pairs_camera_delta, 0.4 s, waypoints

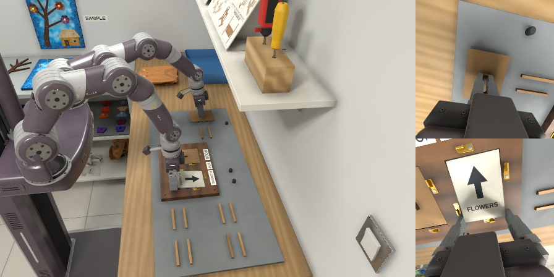R -133 151 1192, -2 80 60, 16 59 -79, 89. L -34 -126 1553, 11 76 64, 17 62 -77, 11. Base. Camera 1709, 3 -78 -62

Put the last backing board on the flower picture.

R: position x=+1 y=+2 z=+0 rotation rx=+0.9 ry=+0.1 rz=+0.1 grip=+5 | L: position x=+0 y=-1 z=+0 grip=-4 | base forward=+0 left=+0 turn_left=+0.0
